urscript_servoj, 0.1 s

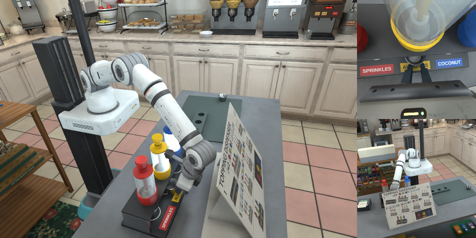R joints 29 65 61 -4 79 153, 586 -311 43, -39 13 -91, 3 99 13, 20. Torso joints 546. Base. Camera 799 -819 690, -31 78 -54, 94 33 -6
servoj([0.5064, 1.1333, 1.0582, -0.0766, 1.3720, 2.6652])
rq_move(208)
set_torso([0.546])
set_base([0.000, 0.000, 0.0000])

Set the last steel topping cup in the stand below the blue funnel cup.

servoj([0.5027, 1.1546, 1.0268, -0.1003, 1.4332, 2.6700])
